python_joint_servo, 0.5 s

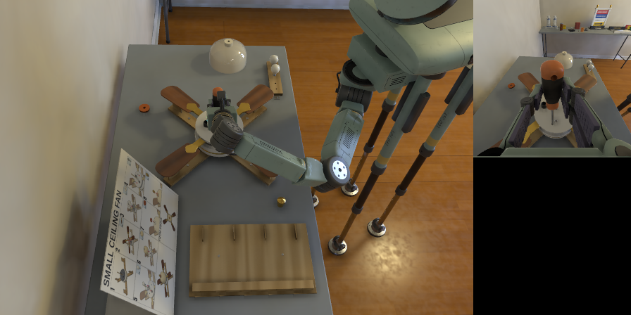R joints -51 85 58 81 37 94 58, 711 -60 1071, -25 -88 -41, -96 27 0, 32. Torso joints 586. Base. Camera 1072 823 2042, -27 -54 -79, -92 39 5
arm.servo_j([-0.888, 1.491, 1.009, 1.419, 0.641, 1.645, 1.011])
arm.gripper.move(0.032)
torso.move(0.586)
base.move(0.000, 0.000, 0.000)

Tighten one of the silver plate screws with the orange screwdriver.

arm.servo_j([-0.907, 1.392, 1.024, 1.438, 0.594, 1.605, 1.061])
arm.gripper.move(0.021)
